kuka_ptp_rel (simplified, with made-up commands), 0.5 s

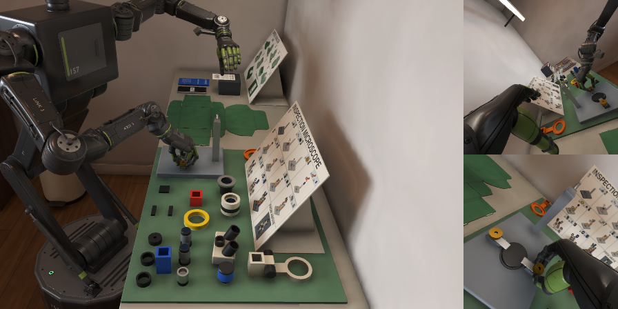R joints 56 15 -89 104 26 -69 58, 393 89 57, -1 1 -100, 80 60 -1, 18, tips 15 32 124, 24 64 125, 6 64 124, -10 42 57, -22 41 51. L joints 74 107 -87 101 163 -55 -90, 358 430 275, 32 -38 -87, -55 67 -50, 96, tips 15 12 123, 21 -106 124, 4 -106 125, -13 -107 122, -28 -104 102. Torso joints 438. Base. Camera 998 -788 778, -37 76 -54, 88 47 6

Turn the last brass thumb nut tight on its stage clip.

R: PTP_REL {A1 -6.02, A2 -18.51, A3 3.78, A4 -14.59, A5 -10.39, A6 -39.04, A7 46.16}
R: GRIP(2.9)
R: SET_thumb({thumb_x -0.3, thumb_y -3.6, thumb_z 1.7})
R: SET_index({index_x 0.2, index_y 2.0, index_z 0.6})
R: SET_middle({middle_x 0.1, middle_y 1.6, middle_z 1.0})
R: SET_ring({ring_x 0.2, ring_y 1.0, ring_z -1.0})
L: PTP_REL {A1 -0.03, A2 0.04, A3 -0.01, A4 0.25, A5 -0.07, A6 0.23, A7 0.03}
